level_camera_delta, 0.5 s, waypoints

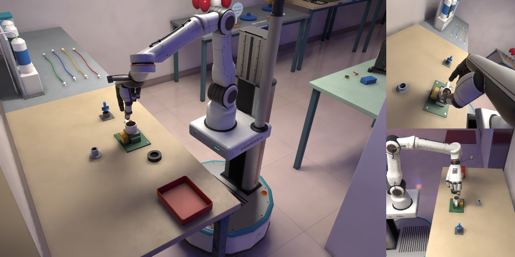R -278 705 1131, -10 99 -6, -47 1 88, 27, tips 21 32 177, 22 101 178, 8 61 105, -14 57 94, -31 56 85. Base. Camera 866, 1 57 82, 100 -1 0

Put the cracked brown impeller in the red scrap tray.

R515492517508482489501t500499500i500499500m500500500r500500499l500500500 B500500500
